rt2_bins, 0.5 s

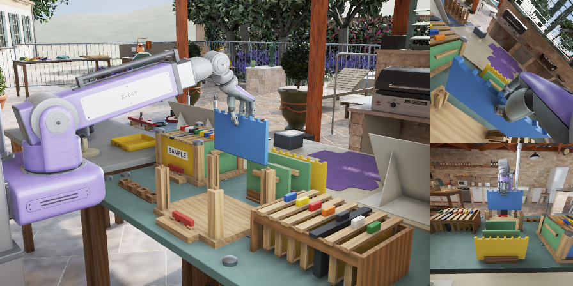R 660 -48 1102, 0 0 -100, 100 0 0, 7, tips 15 40 123, 21 62 122, 3 62 124, -12 69 120, -27 71 108. Base. Camera -319 -1087 1398, 62 74 -25, 76 -65 0

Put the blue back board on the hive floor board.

0 126 128 116 132 130 132 255 128 128 128 128 128 128 128 128 128 128 128 128 128 128 128 128 128 128
